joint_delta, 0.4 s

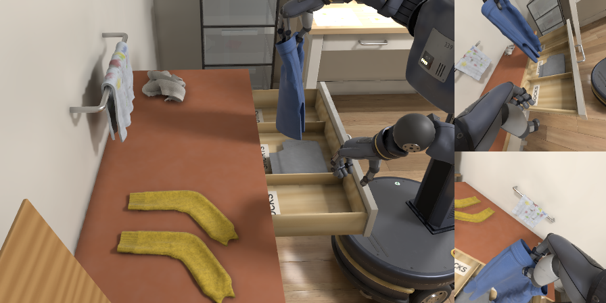R joints 112 25 -82 102 68 -103 86, 549 -72 1048, 13 -4 -99, 96 -26 14, 0, tips 15 31 124, 21 46 124, 5 46 125, -13 47 121, -28 48 110. L joints 78 67 -70 99 111 -71 -41, 507 277 870, 0 0 -100, -34 94 0, 31, tips 15 -24 124, 21 -69 125, 4 -70 125, -13 -70 122, -28 -72 109. Torso joints 535. Base. Camera 1002 911 1550, -21 -74 -63, -96 28 0

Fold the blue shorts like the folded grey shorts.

Rt505540480i496479488m500491494r500500500l500501500 L500500500500500500500501t500501500i500500500m500500500r500500500l500500500 B500500500
